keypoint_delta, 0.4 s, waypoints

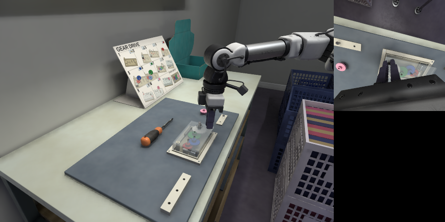R 142 352 572, -1 100 1, -4 1 -100, 8. Camera 418, 0 47 88, 100 0 0

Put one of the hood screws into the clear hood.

R500502499517500484486500517
